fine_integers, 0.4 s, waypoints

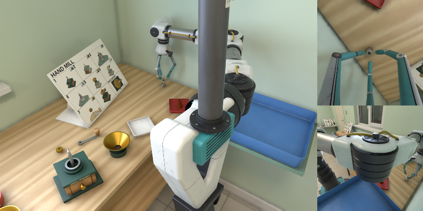R 630 -531 71, 0 0 -100, 78 63 0, 40, tips 0 -26 199, 23 13 200, -22 13 199. Base. Camera -174 364 788, 54 -58 -61, -73 -68 0
63010,-53134,7129,-13530,-28301,-9,3963,0,-2635,19939,2309,1315,19986,-2234,1274,19897,0,0,0

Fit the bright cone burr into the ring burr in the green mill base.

62838,-53526,4108,-13435,-28423,34,3635,0,-2335,19939,2009,1115,19886,-2135,1174,19897,11,-5,-1
